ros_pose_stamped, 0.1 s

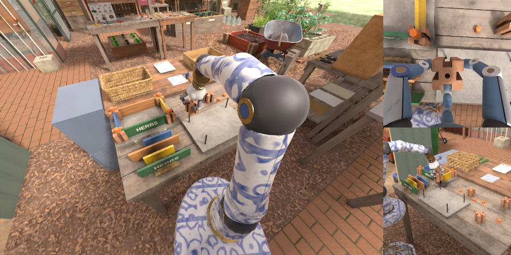R 554 105 196, 31 16 -94, -1 -98 -17, 52, tips 0 -38 146, 33 20 146, -21 13 144. Base. Camera 17 146 643, 64 -4 -77, -7 -100 0
pose: {position: {x: 0.5539, y: 0.1055, z: 0.1963}, orientation: {x: -0.984, y: 0.016, z: -0.154, w: 0.086}}
gripper: {position: 0.0520}
thumb: {thumb_x: 0.0000, thumb_y: -0.0382, thumb_z: 0.1461}
index: {index_x: 0.0332, index_y: 0.0204, index_z: 0.1465}
middle: {middle_x: -0.0213, middle_y: 0.0130, middle_z: 0.1443}
base: {forward: 0.0000, left: 0.0000, turn_left: 0.000}

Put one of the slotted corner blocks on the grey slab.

pose: {position: {x: 0.5305, y: 0.1019, z: 0.1880}, orientation: {x: -0.985, y: 0.038, z: -0.147, w: 0.079}}
gripper: {position: 0.0367}
thumb: {thumb_x: 0.0010, thumb_y: -0.0152, thumb_z: 0.1382}
index: {index_x: 0.0110, index_y: -0.0074, index_z: 0.1334}
middle: {middle_x: -0.0172, middle_y: 0.0119, middle_z: 0.1423}
